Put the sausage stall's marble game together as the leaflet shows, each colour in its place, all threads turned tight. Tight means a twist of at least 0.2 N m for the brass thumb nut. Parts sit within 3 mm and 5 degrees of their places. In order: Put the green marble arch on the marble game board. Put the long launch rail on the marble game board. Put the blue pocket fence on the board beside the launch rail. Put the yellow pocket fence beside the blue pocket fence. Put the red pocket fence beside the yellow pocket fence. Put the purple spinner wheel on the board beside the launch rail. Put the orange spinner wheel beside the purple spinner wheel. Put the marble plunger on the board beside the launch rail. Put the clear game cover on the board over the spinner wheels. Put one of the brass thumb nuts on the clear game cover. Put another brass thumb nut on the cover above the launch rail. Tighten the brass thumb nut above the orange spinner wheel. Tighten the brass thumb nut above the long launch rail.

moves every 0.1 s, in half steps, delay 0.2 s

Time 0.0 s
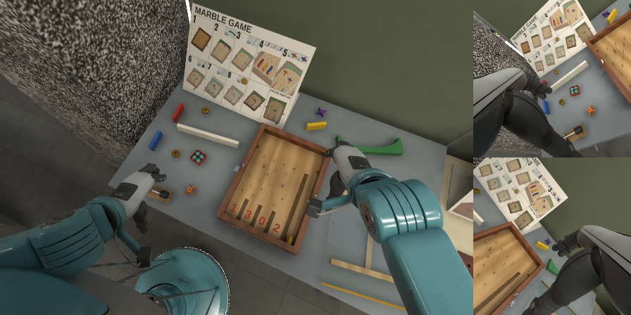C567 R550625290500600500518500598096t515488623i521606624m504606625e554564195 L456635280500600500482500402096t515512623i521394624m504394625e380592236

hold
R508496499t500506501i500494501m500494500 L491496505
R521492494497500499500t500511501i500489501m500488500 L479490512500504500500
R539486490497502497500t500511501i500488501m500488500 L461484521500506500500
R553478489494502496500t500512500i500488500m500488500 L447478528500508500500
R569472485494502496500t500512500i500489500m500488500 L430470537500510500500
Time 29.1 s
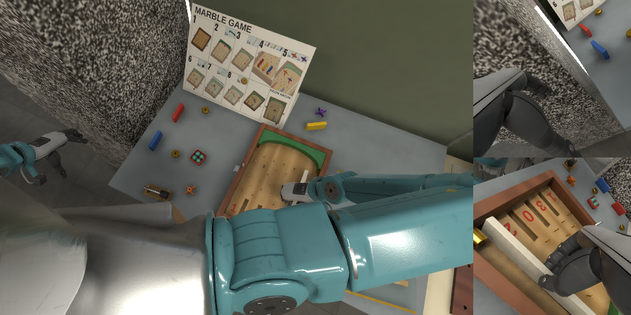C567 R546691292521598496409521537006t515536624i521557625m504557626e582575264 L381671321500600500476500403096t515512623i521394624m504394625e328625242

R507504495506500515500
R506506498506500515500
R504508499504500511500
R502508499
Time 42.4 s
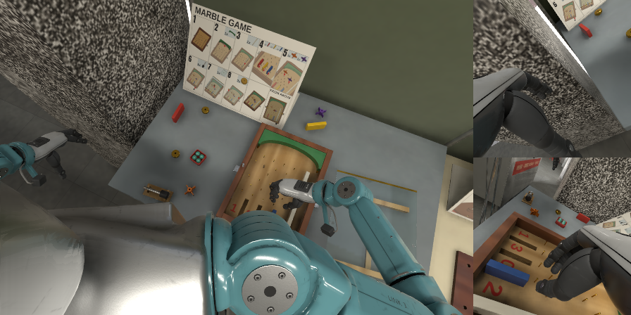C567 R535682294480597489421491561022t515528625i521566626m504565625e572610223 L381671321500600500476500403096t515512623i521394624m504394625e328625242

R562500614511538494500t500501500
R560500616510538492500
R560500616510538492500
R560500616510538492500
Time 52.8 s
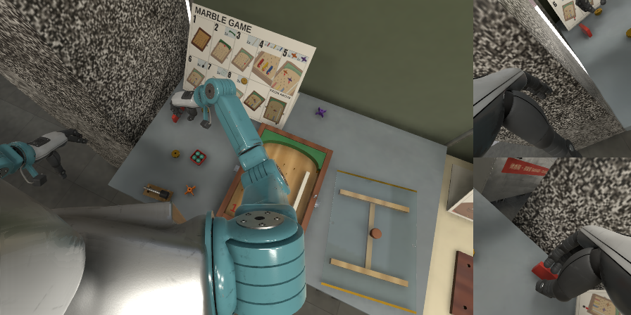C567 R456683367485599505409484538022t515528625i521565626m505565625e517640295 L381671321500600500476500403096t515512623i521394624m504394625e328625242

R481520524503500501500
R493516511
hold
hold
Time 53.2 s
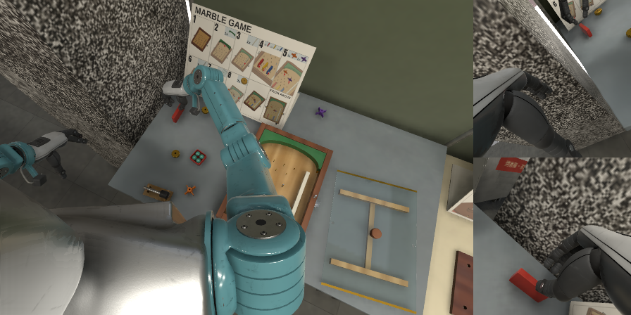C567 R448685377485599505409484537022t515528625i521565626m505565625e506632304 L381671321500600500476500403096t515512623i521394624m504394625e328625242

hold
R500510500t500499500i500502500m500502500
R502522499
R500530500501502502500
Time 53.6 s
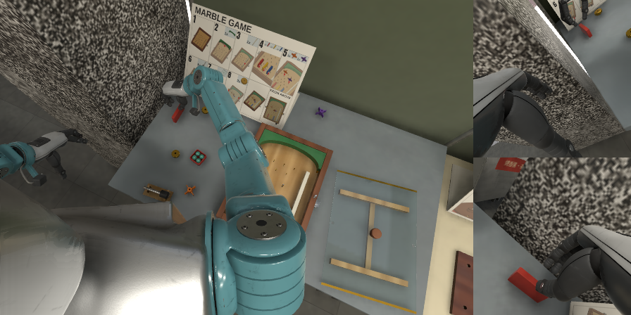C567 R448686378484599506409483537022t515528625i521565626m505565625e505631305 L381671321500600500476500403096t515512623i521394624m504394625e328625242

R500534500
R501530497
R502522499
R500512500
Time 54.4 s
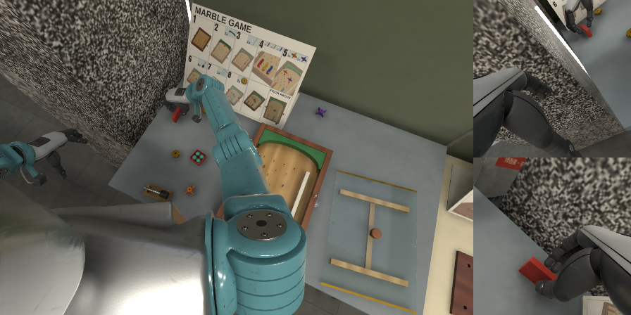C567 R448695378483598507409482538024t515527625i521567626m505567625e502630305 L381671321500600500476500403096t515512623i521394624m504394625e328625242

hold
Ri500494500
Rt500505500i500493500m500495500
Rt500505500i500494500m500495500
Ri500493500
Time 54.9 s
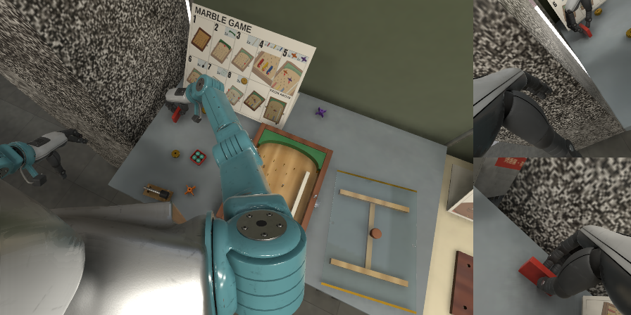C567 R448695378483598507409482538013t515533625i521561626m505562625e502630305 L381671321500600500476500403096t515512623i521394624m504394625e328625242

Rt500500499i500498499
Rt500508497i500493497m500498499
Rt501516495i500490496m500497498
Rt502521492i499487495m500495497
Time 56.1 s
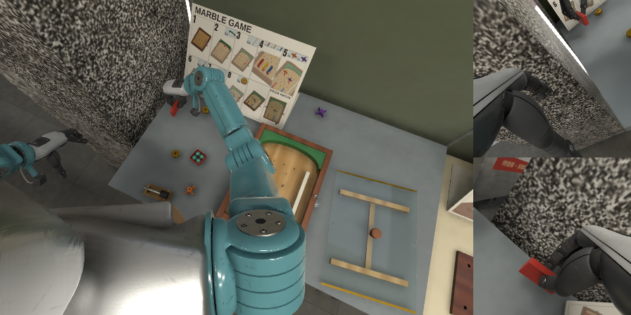C567 R450681375484598508410482539006t515536624i521557626m504558625e509634302 L381671321500600500476500403096t515512623i521394624m504394625e328625242

R572492394501500504500
R573500394501500504500
R573502394503500501500
R573502394503502501500
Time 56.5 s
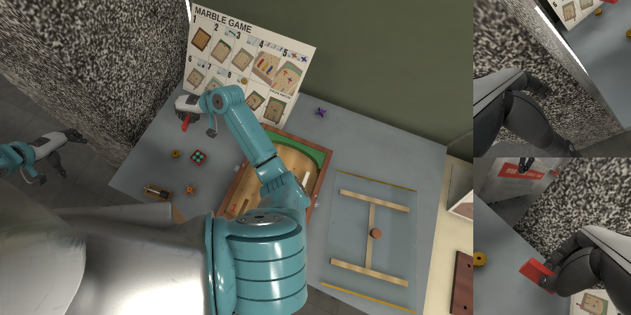C567 R464676355482598511410479539006t515536624i521557626m504558625e529643285 L381671321500600500476500403096t515512623i521394624m504394625e327625242

R573502394501502504500
R573502394e580470389
R573502394501500502500e577456386
R573502394503502501500e575440387
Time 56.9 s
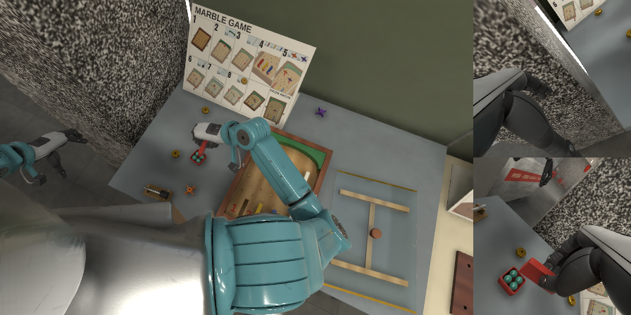C567 R478676332480597513411477540006t515536624i521557626m504558625e548643263 L381671321500600500476500403096t515512623i521394624m504394625e327625242

R574504396503502501500e571422388
R574504396503500503500e562408391
R571506399e546404400
R565514405503502501500t503519493
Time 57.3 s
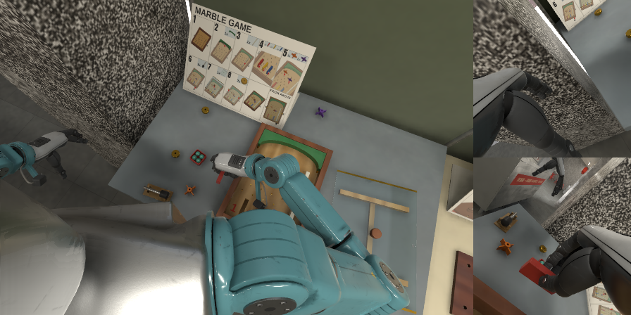C567 R493676310479597515412475540006t515536624i521557626m504558625e563631239 L381671321500600500476500403096t515512623i521394624m504394625e328625242

R555528424
R540546447
R525548469500500500500
R510542488
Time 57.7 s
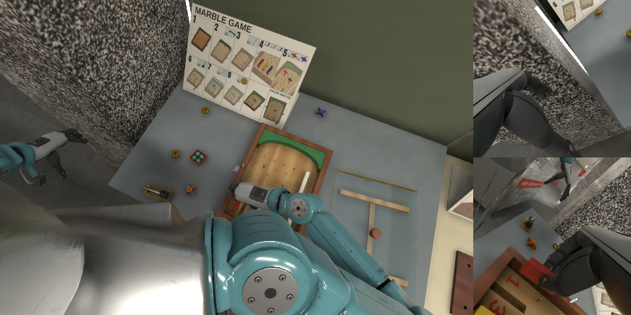C567 R505680291478596517413473540006t515536624i521557626m504558625e569613219 L381671321500600500476500403096t515512623i521394624m504394625e328625242

R503528497
hold
hold
hold
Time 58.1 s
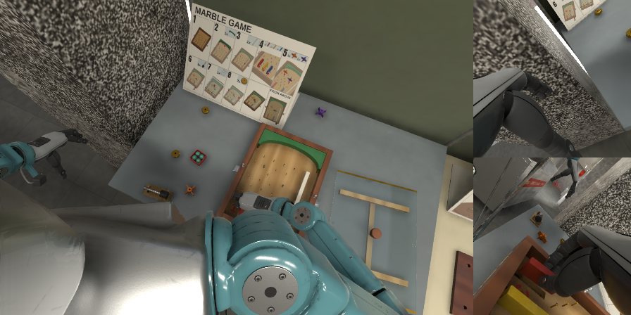C567 R507687289478596517413472540006t515536624i521557626m504558625e566614216 L381671321500600500476500403096t515512623i521394624m504394625e328625242

R500502500500502500500
R500508500499506503500
R502512499497506503500
R503512501499504503500
R502510499
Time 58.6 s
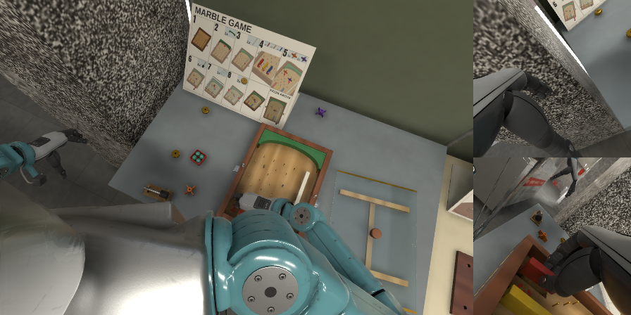C567 R507688289477596517414472542006t515536624i521557626m504558625e566615216 L381671321500600500476500403096t515512623i521394624m504394625e328625242

R503506497498500501500
R503504497495498498500
R497504499488498490500
R492504501485500482500
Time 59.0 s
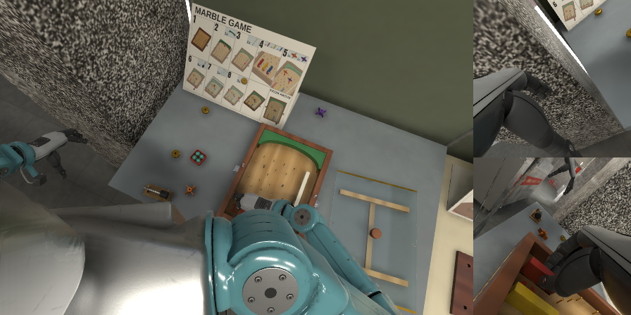C567 R508690289476596517415471544006t515536624i521557626m504558625e565616215 L381671321500600500476500403096t515512623i521394624m504394625e328625242

R489504506484500480500
R492506507485500482500
R496508508491500486500
R497508503
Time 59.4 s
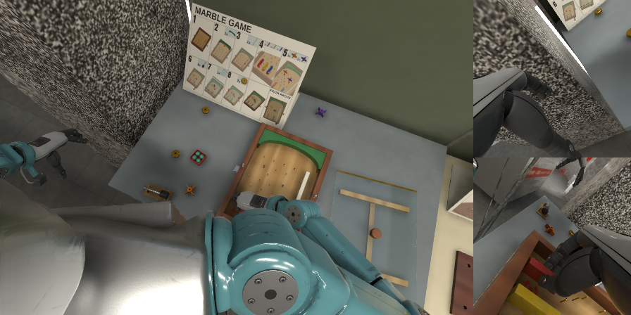C567 R507691288486599507412485545006t515536624i521557626m504558625e568616221 L381671321500600500476500403096t515512623i521394624m504394625e328625242

R499504503499500498500
hold
hold
R500504500t502511496i500492497m500497499
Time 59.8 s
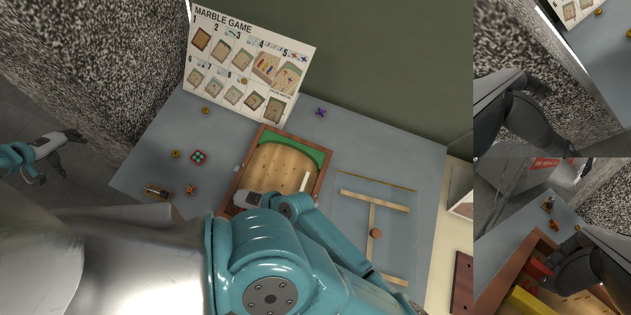C567 R507692289492600502411492546006t515536624i521557626m504558625e567619223 L381671321500600500476500403096t515512623i521394624m504394625e328625242

R500506500t500502500i500499500m500499500
Rt500499500i500501500m500501500
R500504500t500499500i500502500m500502500
R500500500t500499500i500502500m500503500
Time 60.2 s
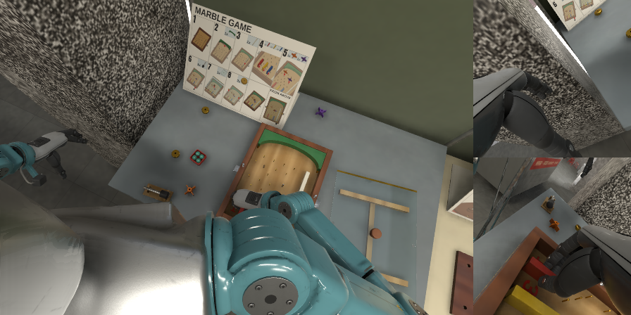C567 R507692289493600502411492546008t515534625i521557626m504558625e567619223 L381671321500600500476500403096t515512623i521394624m504394625e328625242

R500494500t500498500i500503500m500503500
R500482500t500496500i499504500m500504500
R500466500500502500500i500504500m500501500
R500446500500510500500m500501500
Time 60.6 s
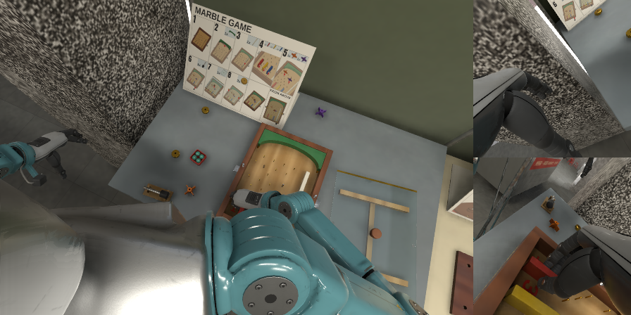C567 R507692289492600502411492546013t515532625i521560626m504562625e567619223 L381671321500600500476500403096t515512623i521394624m504394625e328625242

R504430505500518500500
R522424526499528498500
R544430554499536498500
R562454579497540499500
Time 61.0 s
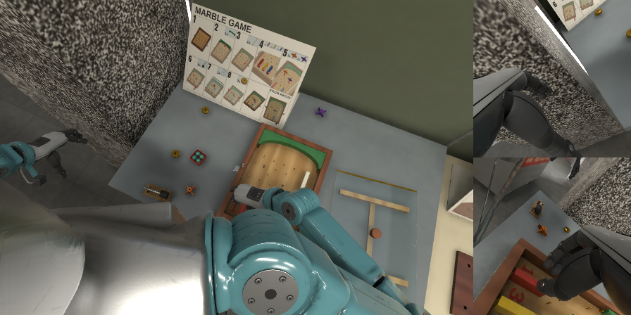C567 R508680290493600503416492554018t515529625i521564626m504563625e568615220 L381671321500600500476500403096t515512623i521394624m504394625e328625242

R572478595499542498500
R578494601499544498500
R580498600499542498500
R576500595499540498500
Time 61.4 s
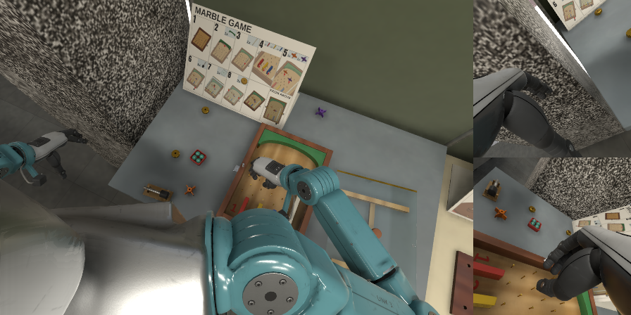C567 R521671307495600504435494576018t515529625i521564626m504563625e569616222 L381671321500600500476500403096t515512623i521394624m504394625e328625242

R570500589499538498500e496530553
R558500576499532498500
R548500561501526497500
R536500544501518497500
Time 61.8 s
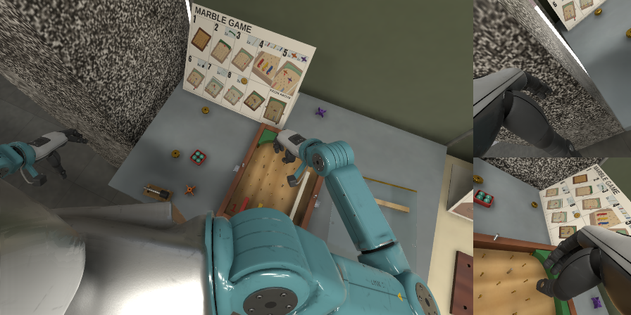C567 R537671326496600503459496591018t515529625i521564626m504563625e569621233 L381671321500600500476500403096t515512623i521394624m504394625e328625242

R525500531499512498500
R513500517499508498500
hold
R500500500502500499500
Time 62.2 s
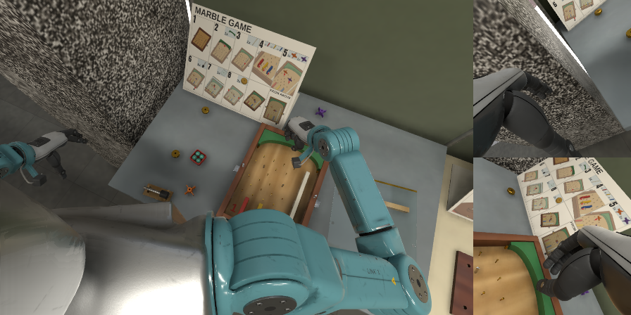C567 R544671335498600503471496596018t515529625i521564626m504563625e569624240 L381671321500600500476500403096t515512623i521394624m504394625e328625242

R499500498
hold
Rt500499500i500502500
Rt500491502i499513502m500494496
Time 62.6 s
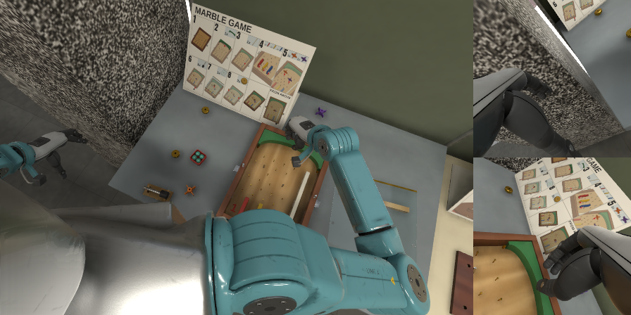C567 R544671335498600504472496596018t515529625i521564626m504563625e569624241 L381671321500600500476500403096t515512623i521394624m504394625e328625242

Rt500476502i497527502m501482477
Rt500465499i495536498m501482462
Rt500467497i495529496m502489459
hold
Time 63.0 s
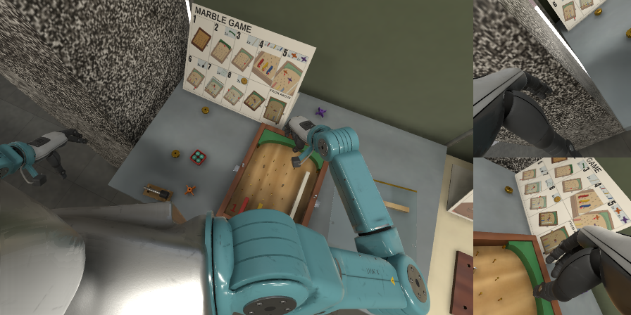C567 R544671335498600504471496596036t515515627i519583629m504550611e569624241 L381671321500600500476500403096t515512623i521394624m504394625e328625242

Rm500500487
Ri500502499m500499494
hold
R501500502t500505501i500497501
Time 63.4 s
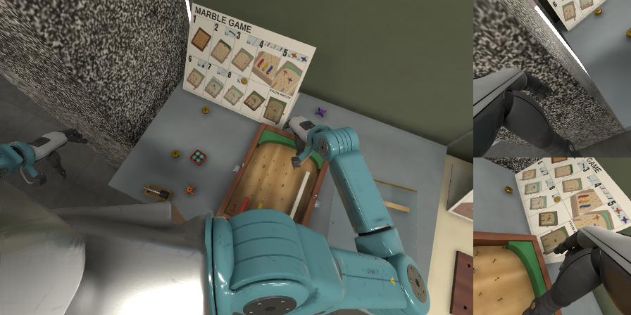C567 R544671335498600504471496596070t515489623i515603624m506544577e569624241 L381671321500600500476500403096t515512623i521394624m504394625e328625242

R508500510500504500500t501511501i500493500
R517500522498508501500t501515501i500489500
R531500538498516501500t500513500i500490499
R541500553498522501500t500512500i500490500
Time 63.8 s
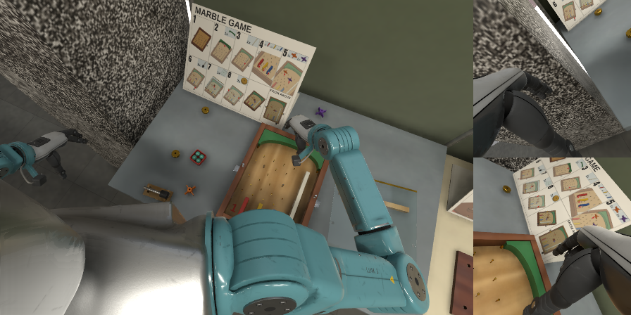C567 R545671336498600504473496596059t515496624i515597626m506543574e569624241 L381671321500600500476500403096t515512623i521394624m504394625e328625242

R552502566499530498500t499513500i499487500
R562500579499534498500t500514500i500487500
R570500589499538498500t500512500i500488500
R574500596499542498500t500509500
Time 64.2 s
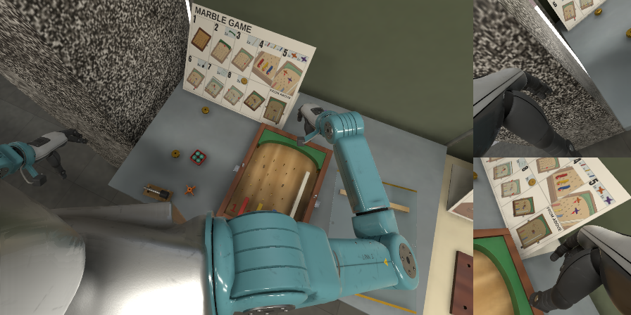C567 R555671348499600503491497600036t515511624i515582625m506543574e568626250 L381671321500600500476500403096t515512623i521394624m504394625e328625242

R577502597497544499500t500506500i500495500
R574508596497544499500t500502500i500495500
R568526586499542498500t500499500i500499500
R556548571499538498500t500505499i500493499m500500499
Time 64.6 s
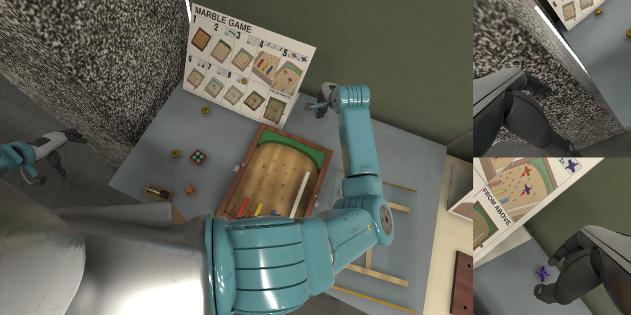C567 R571672368499600501521500598020t515522625i515573625m506543574e564627269 L381671321500600500476500403096t515512623i521394624m504394625e328625242

R535562547501532497500t500501500i500499500m500501500
R516564526501524497500t501507499i501493499m500500499
R505556509501516497500t500499500i500501500m500500501
R501542502
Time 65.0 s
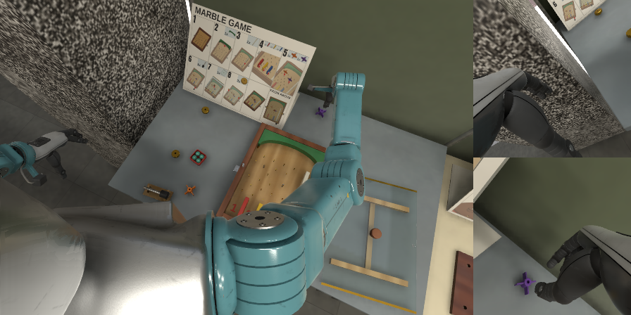C567 R581682381499600500545501589016t515524624i515569625m506543573e554626288 L381671321500600500476500403096t515512623i521394624m504394625e328625242

R500526500
hold
hold
hold
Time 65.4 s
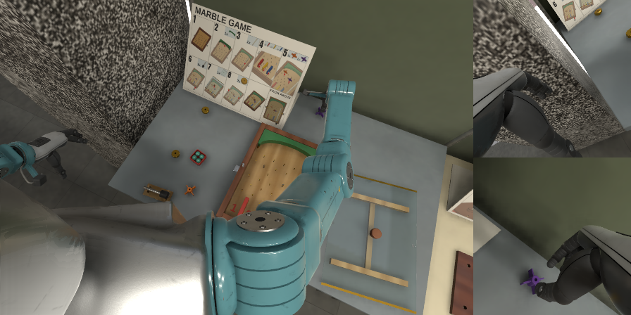C567 R581689381500600500549500587017t515524624i516569625m506543574e550627292 L381671321500600500476500403096t515512623i521394624m504394625e328625242

R500510500i499501500
R499522498t500504499i500496499m500500499
R499532498t500501500i500499500m500501500
R500534500t500504500i500497500
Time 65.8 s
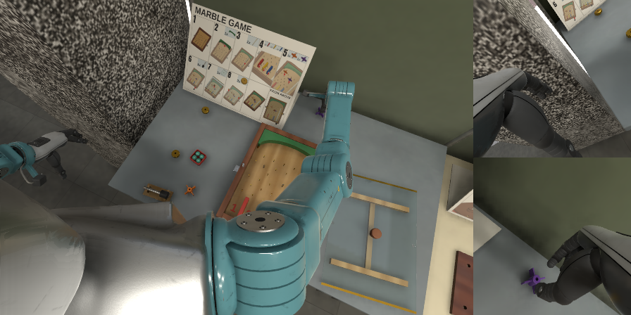C567 R581690381500600500549500587017t515524624i515569625m506543574e549627292 L381671321500600500476500403096t515512623i521394624m504394625e328625242

R500530500t501509498i501492498m500500498
R500522500t501516496i502485496m500500497
R500512500t500499500i500501500m500500501
Rt499493502i498507502m500500502
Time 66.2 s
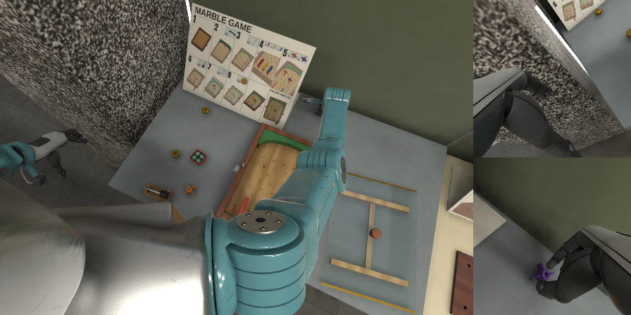C567 R581697381500600500549500587008t516530623i516563624m506544573e547626295 L381671321500600500476500403096t515512623i521394624m504394625e328625242

Rt499490503i498509503
Rt500495501
Ri500501500
Rt500508500i500493500
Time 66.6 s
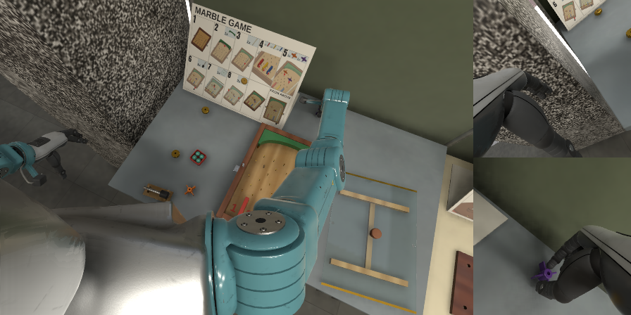C567 R581698381500600500549500587013t515527624i515567625m506544574e546626296 L381671321500600500476500403096t515512623i521394624m504394625e328625242

Rt500506500
Ri500494500
Rt500505500i501492500
Ri501493500
Rt500504500i501493500
